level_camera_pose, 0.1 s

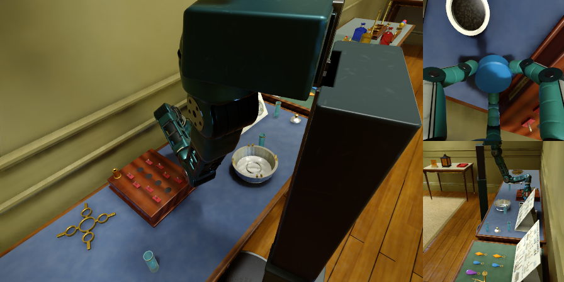R -145 710 760, 0 100 -1, -66 0 -75, 52, tips 0 -34 152, 29 17 152, -30 17 152. Base. Camera 788, -3 66 75, 100 4 0
R464677440500600499434500425052t500500500i500500500m500500500 B500500500

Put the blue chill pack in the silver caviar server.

R475671437500600500431500428037t500516495i480489492m521488491
